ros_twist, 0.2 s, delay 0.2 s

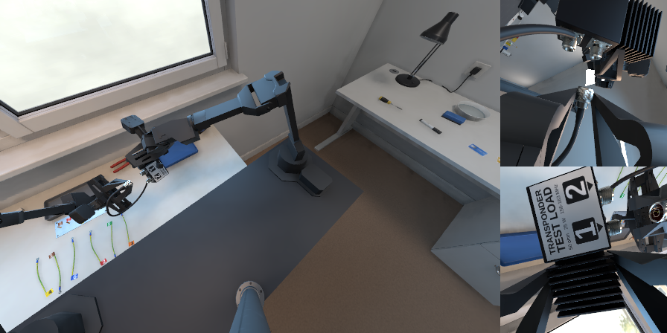R 356 24 251, 52 41 -75, -34 91 26, 60. L 305 120 241, -45 -73 51, 69 8 72, 19. Camera -154 -44 752, 41 -34 -85, -64 -77 0

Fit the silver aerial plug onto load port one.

right_twist: {linear: {x: 0.000, y: 0.000, z: 0.000}, angular: {x: 0.00, y: 0.00, z: 0.00}}
right_gripper: {position: 0.050}
left_twist: {linear: {x: 0.018, y: -0.031, z: 0.002}, angular: {x: -0.04, y: 0.01, z: -0.02}}
left_gripper: {position: 0.009}
